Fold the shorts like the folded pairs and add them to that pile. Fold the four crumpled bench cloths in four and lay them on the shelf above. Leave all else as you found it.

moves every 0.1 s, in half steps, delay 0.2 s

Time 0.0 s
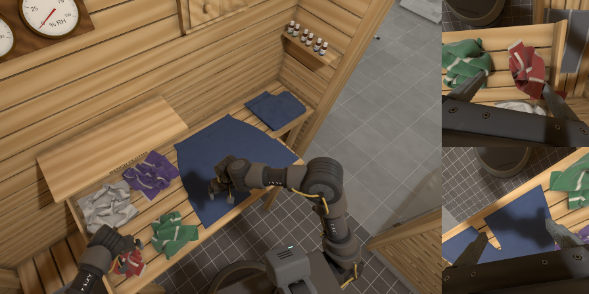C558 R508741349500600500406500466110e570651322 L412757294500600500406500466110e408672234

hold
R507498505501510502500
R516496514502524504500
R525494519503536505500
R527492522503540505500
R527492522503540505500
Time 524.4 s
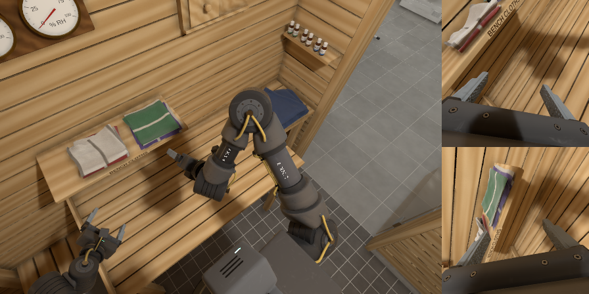C558 R465700368442550565568573505100e518613351 L406716316495553585572561467099e372660207

hold
R500500504 L500500504
hold
hold
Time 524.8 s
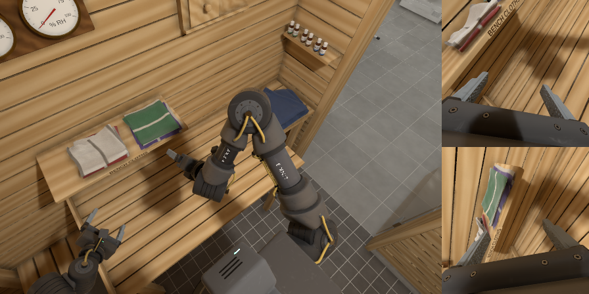C558 R465700368443550565568573505100e518613351 L406716315495553585572561466099e372660207

hold
R500500500
hold
hold
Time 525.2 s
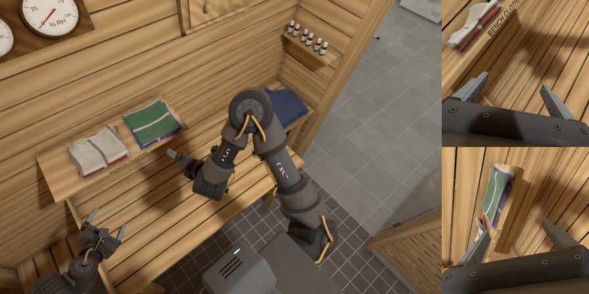C558 R464700369443550565568573505100e519613351 L406716316495553585572561466099e372660208

hold
hold
hold
hold
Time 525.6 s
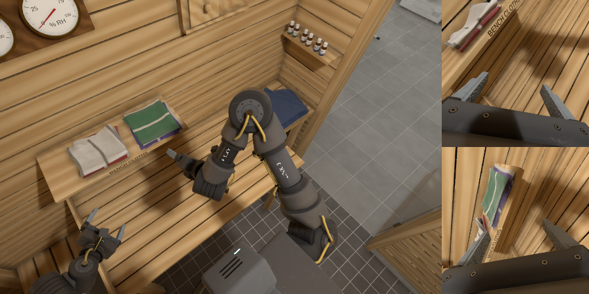C558 R464700369443550565568573505100e519613351 L406716316495553585572561466099e372660208

hold
hold
hold
hold
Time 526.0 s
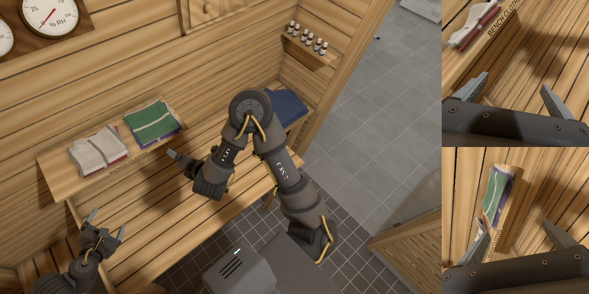C558 R464700369443550565568573505100e519613351 L406716316495553585572561466099e372660208

done
